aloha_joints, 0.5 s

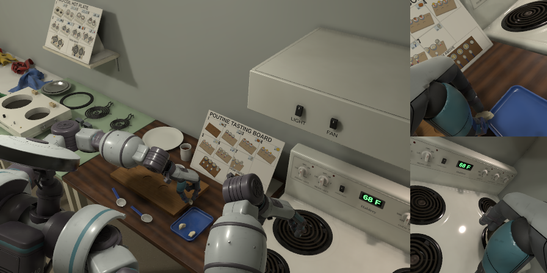R joints 109 122 -55 131 -100 92 -121, 341 -638 328, -1 0 -100, 63 -78 0, 119, tips 21 -14 152, 30 130 154, 6 130 155. L joints 109 18 -88 113 54 -69 64, 594 -224 85, -6 -8 -99, -79 61 0, 1, tips 21 -41 153, 24 -72 154, 9 -54 86. Torso joints 451. Camera -456 -780 1248, 74 34 -58, 41 -91 -1
[1.902, 0.308, -1.533, 1.971, 0.945, -1.207, 1.119, 0.01, 0.021, -0.041, 0.153, 0.024, -0.072, 0.154, 0.009, -0.054, 0.086, 1.908, 2.126, -0.954, 2.293, -1.747, 1.605, -2.108, 1.00, 0.021, -0.014, 0.152, 0.030, 0.130, 0.154, 0.006, 0.130, 0.155, 0.451]

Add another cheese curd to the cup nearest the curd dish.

[1.919, 0.391, -1.514, 1.771, 1.542, -0.950, 0.085, 0.00, 0.021, -0.043, 0.153, 0.024, -0.072, 0.154, 0.009, -0.054, 0.086, 1.906, 2.126, -0.958, 2.293, -1.750, 1.604, -2.107, 1.00, 0.021, -0.014, 0.152, 0.030, 0.130, 0.154, 0.006, 0.130, 0.155, 0.453]
